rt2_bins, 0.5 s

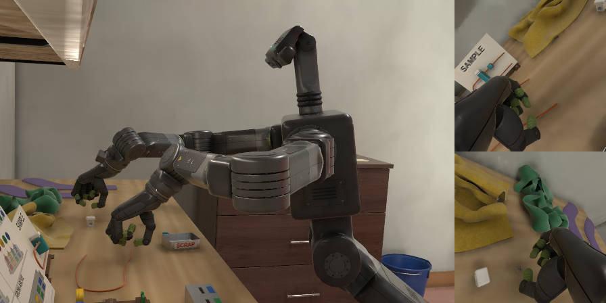R 648 -3 31, 5 -1 -100, 96 -26 5, 9, tips 18 30 107, 18 64 107, 6 43 74, -10 40 66, -22 39 60. L 445 293 26, 0 0 -100, -99 -14 0, 6, tips 17 -32 106, 18 -62 108, 6 -43 74, -10 -40 66, -21 -39 60. Camera 136 1399 390, 9 -99 -12, -99 -10 5

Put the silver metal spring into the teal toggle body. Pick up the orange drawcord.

0 128 129 104 128 128 128 250 128 132 128 128 123 128 128 128 128 128 128 128 128 128 128 128 129 109 130 129 130 245 128 126 128 128 130 128 128 128 128 128 128 128 128 128 128
